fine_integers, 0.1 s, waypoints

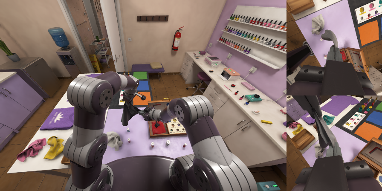R 448 -11 1191, 55 63 -55, 76 -65 0, 6. L 479 72 1265, 17 19 -97, 85 -53 5, 6. Base. Camera 24 -6 1797, 70 -4 -71, -6 -100 0
44818,-1074,119052,-22368,-10265,-12111,601,47879,7177,126521,-26514,-14806,-3756,630,0,0,0

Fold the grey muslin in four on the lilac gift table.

44836,-1089,122306,-22367,-10345,-12040,4,47836,7193,129863,-26622,-14621,-3784,569,-22,6,0
